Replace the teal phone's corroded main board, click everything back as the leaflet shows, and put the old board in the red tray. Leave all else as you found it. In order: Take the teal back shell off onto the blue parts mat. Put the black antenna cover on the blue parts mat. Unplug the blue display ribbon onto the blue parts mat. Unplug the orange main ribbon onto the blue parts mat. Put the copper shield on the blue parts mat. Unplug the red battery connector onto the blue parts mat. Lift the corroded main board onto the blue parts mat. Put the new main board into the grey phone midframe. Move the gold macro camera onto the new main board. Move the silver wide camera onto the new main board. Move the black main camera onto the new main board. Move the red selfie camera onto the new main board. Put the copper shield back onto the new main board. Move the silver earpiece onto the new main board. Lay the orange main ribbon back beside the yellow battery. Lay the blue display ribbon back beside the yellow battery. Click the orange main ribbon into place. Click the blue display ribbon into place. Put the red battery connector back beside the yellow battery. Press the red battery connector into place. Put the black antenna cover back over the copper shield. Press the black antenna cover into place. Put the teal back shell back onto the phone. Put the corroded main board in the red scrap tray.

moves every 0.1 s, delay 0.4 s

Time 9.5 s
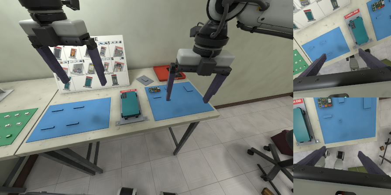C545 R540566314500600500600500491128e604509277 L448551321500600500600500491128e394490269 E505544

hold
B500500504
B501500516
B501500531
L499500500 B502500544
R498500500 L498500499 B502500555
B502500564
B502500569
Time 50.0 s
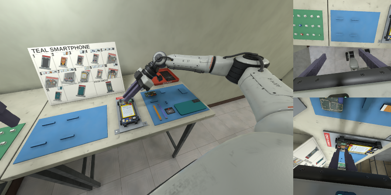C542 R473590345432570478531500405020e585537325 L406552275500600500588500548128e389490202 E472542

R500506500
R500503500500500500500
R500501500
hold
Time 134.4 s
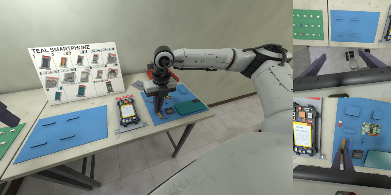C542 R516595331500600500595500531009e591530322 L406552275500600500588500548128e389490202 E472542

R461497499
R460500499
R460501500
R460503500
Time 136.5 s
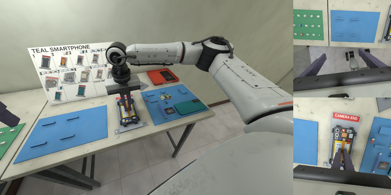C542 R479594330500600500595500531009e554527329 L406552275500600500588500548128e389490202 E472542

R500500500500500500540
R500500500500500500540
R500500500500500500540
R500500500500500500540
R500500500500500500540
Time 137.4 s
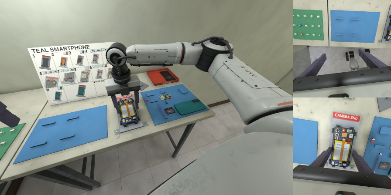C542 R479594330500600500595500531093e554527329 L406552275500600500588500548128e389490202 E472542

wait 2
R500498500
R500496500
R500493500
R501491500
R509486501499502500500
R517482501497505501500
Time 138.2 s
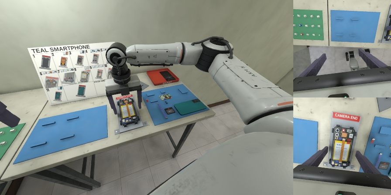C542 R479594330500600500595500531110e554527329 L406552275500600500588500548128e389490202 E472542

R520486499491517505500e531498499
R521495498485529508500e541506498
R527499499482534509500e550514495
R532499500481534509500e558516489
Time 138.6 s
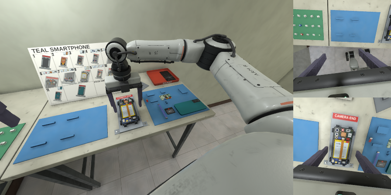C542 R481589330500600500595500530110e556525329 L406552275500600500588500548128e390490202 E472542

R535498500481534509500e561515482
R535498501481534509500e559513476
R534498502482534509500
R534498503482534509500
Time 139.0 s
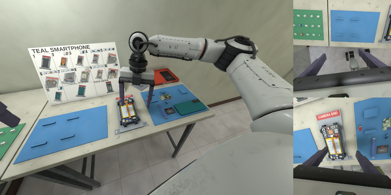C542 R491586330486598483599513491110e574528327 L406552275500600500588500547128e389491202 E472542

R531498504481534509500
R528500504482533508500
R524508504486525507500
R520516503491517505500
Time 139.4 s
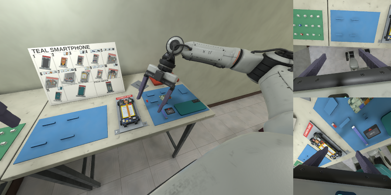C542 R506585330459587471577516439110e600534316 L406552275500600500588500548128e389491202 E472542

R513522502495509502500
R506522501
R502514500
hold
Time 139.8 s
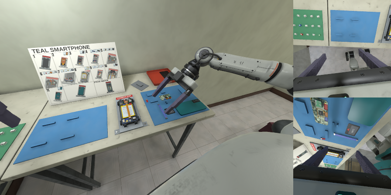C542 R518586332436573476538503408110e619537299 L406552275500600500588500548128e389491202 E472542

R500501500
hold
hold
hold
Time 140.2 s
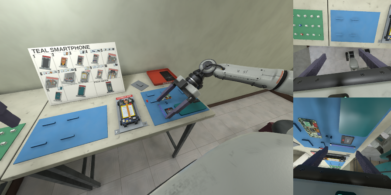C542 R522594332432570478531500405110e622538296 L406552275500600500588500548128e389490202 E472542

R500503500
R500507501
R500508501
R499506500
hold
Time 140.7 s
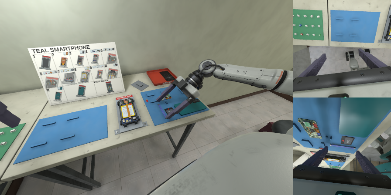C542 R522594332433571478531500405110e621538296 L406552275500600500588500548128e389490202 E472542

R500501500
hold
hold
R500500500501500500493
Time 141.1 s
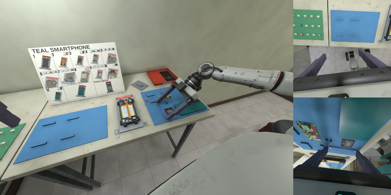C542 R522597333433571478531500405110e621538296 L406552275500600500588500547128e389490202 E472542

hold
R500500500500500500500
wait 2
R500500500500500500497
hold
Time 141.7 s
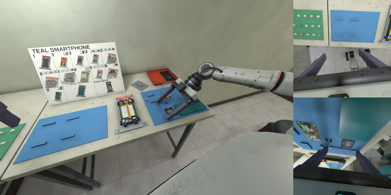C542 R522597333433571478531501405110e621538296 L406552275500600500588500548128e389490202 E472542

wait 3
R500498500
R500496500
R500493500
R500490500
R498482500
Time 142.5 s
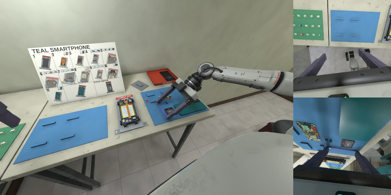C542 R522597333433571478531500405104e621538296 L406552275500600500588500548128e389490202 E472542

R494475499
R482476498
R470481497
R462490497
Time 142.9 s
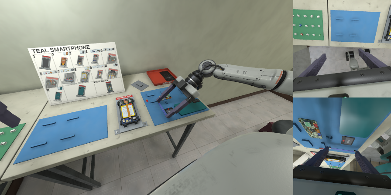C542 R522595333433571478531500405104e621538296 L406552275500600500588500548128e389490202 E472542

R459497497e480498524
R458499497e478497524
R459500496e476498524
R459501496e474499523
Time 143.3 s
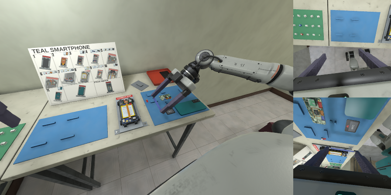C542 R512584332433571478531500405104e618538300 L406552275500600500588500548128e389490202 E472542

R459500497e471499521
R459502497e470499520
R462506497e472499517
R473511498
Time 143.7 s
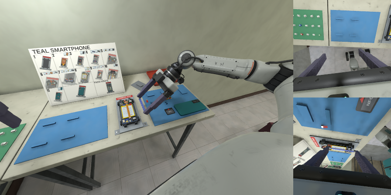C542 R494585330433571478531500405104e608537311 L406553275500600500588500548128e389491202 E472542

R486514499
R495510499
hold
hold
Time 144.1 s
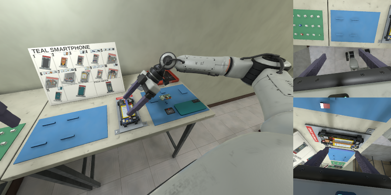C542 R477586329433571478531500405104e595536320 L406552275500600500588500548128e389490202 E472542

hold
R501503500
R501506500
R501507500
R500505500
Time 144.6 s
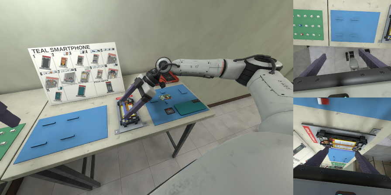C542 R474589329433571478531500405104e592538322 L406552275500600500588500548128e389490202 E472542

hold
R500501500
hold
hold
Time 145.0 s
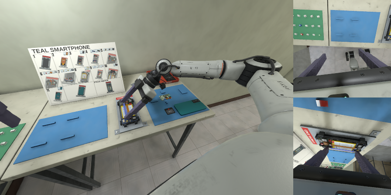C542 R475591329433571478531500405104e592538322 L406552275500600500588500547128e389490202 E472542

R500500500500500500510
R500500500500500500505
hold
hold
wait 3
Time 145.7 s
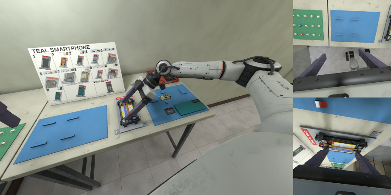C542 R475592329433571478531500405104e592539322 L406552275500600500588500548128e389490202 E472542

R500498500
R500495500
R500495500
R500496500500500499500
R500499500502499492500
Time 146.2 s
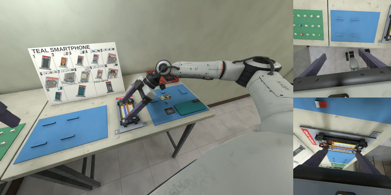C542 R475592329433571478531500405109e592539322 L406552275500600500588500548128e389490202 E472542

R501503500505499483500
R502505500508500474500
R503504501511501468500
R504503502512501467500e438463508
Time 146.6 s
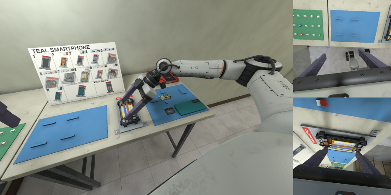C542 R475590329433571478531500405109e592538322 L406552275500600500588500548128e389490202 E472542

R505502503511500470500e438468502
R504500502508500477500e450479498
R502500501505500485500e465486496
R501500500503500492500
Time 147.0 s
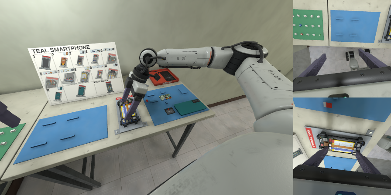C542 R475592329463592487531499405109e575527327 L406552275500600500588500548128e389490202 E472542

hold
hold
hold
R500500500500500500481
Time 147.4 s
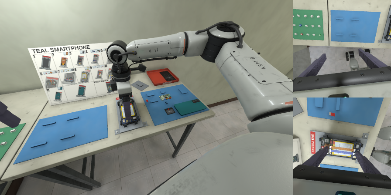C542 R477592330498600499531500405109e553517327 L406552275500600500588500548128e389490202 E472542

hold
hold
hold
hold
hold
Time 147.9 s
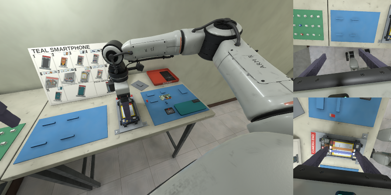C542 R477592330500600500531500405109e552516326 L406552275500600500588500548128e389490202 E472542

R500502500
R500505500
R500508500
R500510500
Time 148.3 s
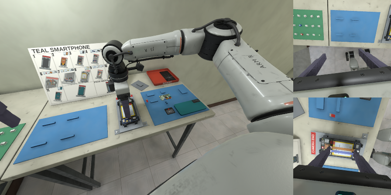C542 R477592330500600500531500405090e552516326 L406552275500600500588500548128e389490202 E472542

R500512500
R500518500
R501520500
hold
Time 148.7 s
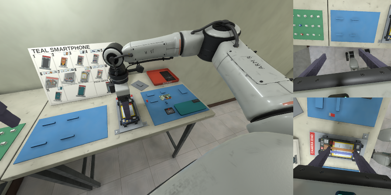C542 R477594330500600500531500405090e551517327 L406552275500600500588500548128e389490202 E472542

R500515500
R500506500
R500500500
R500497500
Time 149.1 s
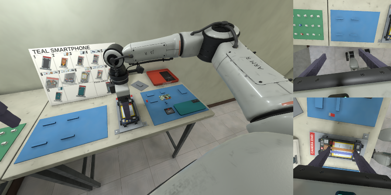C542 R477594330500600501530501405090e551517328 L406552275500600500588500547128e389491203 E472542

R500494500
R500492500
R500493500
hold
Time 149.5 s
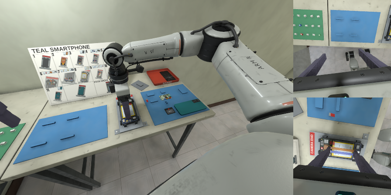C542 R477594330501600500531500405090e551517327 L406552275500600500588500548128e389490202 E472542

hold
hold
R506491505500499500460
R511484510500496500460
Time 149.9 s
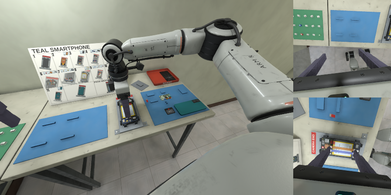C542 R477591330500600500531500405090e552516326 L406552275500600500588500548128e389490202 E472542

R512487512502484499460
R512494512505470497460
R514498514507464496460
R518499518507464497465
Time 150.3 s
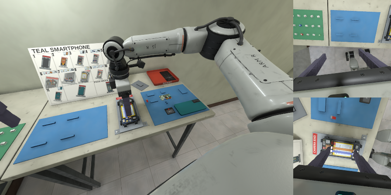C542 R479588331500600500532500405090e553515326 L406552275500600500588500547128e390490202 E472542

R520500520506464497500
R521500521506463496500e521501499
R520500521506463496500e523501498
R519499520506464497500e526503497
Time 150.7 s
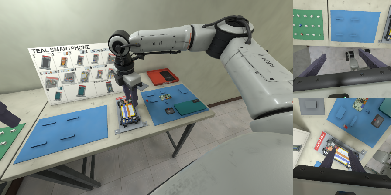C542 R485586337502600509570505429050e558515326 L406552275500600500588500548128e390490202 E472542

R517500518507464497500e526503496
R515503516507465497500
R514511514505471497500
R514520513503479497500
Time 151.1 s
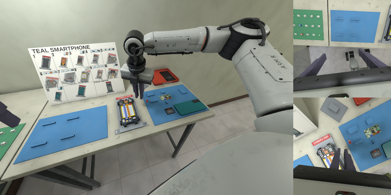C542 R494586346499598518597505478015e568516326 L406552275500600500588500548128e389490202 E472542

R509522509502489499500
R503520503501497500500
R500512500
R500504500
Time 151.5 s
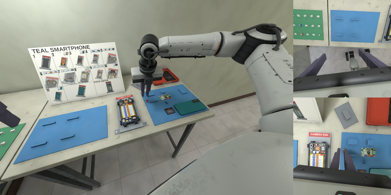C542 R501589353492597525597501525015e579519324 L406552275500600500588500548128e389490202 E472542

hold
hold
R500504500500501500500
R500507501500502500500
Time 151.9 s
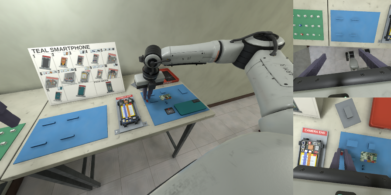C542 R502596355492596526595500531015e582523324 L406552275500600500588500548128e389490202 E472542

R500508501
R500506500
R500503500
hold
hold
